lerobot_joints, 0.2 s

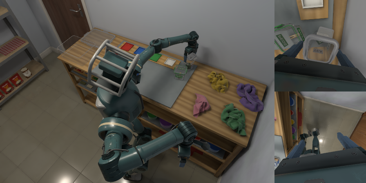R joints -16 134 34 104 -47 90 -146, 384 -288 368, 0 0 -100, 0 -100 0, 110. L joints 83 65 -79 45 -95 91 -63, 469 628 136, 0 0 -100, 67 74 0, 110. Torso joints 419. Base. Camera 304 -641 1254, -16 61 -78, 99 14 -9
{"right_j1.pos": -15.9, "right_j2.pos": 133.9, "right_j3.pos": 34.4, "right_j4.pos": 104.4, "right_j5.pos": -46.6, "right_j6.pos": 89.7, "right_j7.pos": -146.0, "right_grip.pos": 100, "left_j1.pos": 83.0, "left_j2.pos": 65.4, "left_j3.pos": -79.0, "left_j4.pos": 45.0, "left_j5.pos": -95.4, "left_j6.pos": 91.3, "left_j7.pos": -62.7, "left_grip.pos": 100, "t1.pos": 419.3, "forward.pos": 0.0, "left.pos": 0.0, "turn_left.pos": 0.0}

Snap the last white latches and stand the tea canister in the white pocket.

{"right_j1.pos": -16.0, "right_j2.pos": 133.9, "right_j3.pos": 34.4, "right_j4.pos": 104.5, "right_j5.pos": -46.6, "right_j6.pos": 89.6, "right_j7.pos": -146.0, "right_grip.pos": 100, "left_j1.pos": 84.0, "left_j2.pos": 65.5, "left_j3.pos": -78.9, "left_j4.pos": 45.2, "left_j5.pos": -95.8, "left_j6.pos": 92.3, "left_j7.pos": -62.6, "left_grip.pos": 100, "t1.pos": 419.6, "forward.pos": -0.1, "left.pos": -0.1, "turn_left.pos": 0.0}
